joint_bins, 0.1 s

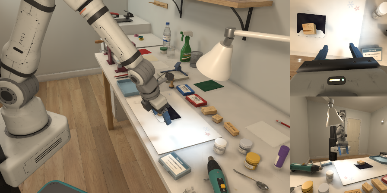R joints 70 23 121 40 21 -72, 281 -465 98, 33 -23 -92, -56 -83 1, 71. Torso joints 417. Camera -380 -691 583, 79 36 -49, 41 -91 0

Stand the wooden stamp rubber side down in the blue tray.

118 128 128 118 127 148 166 128
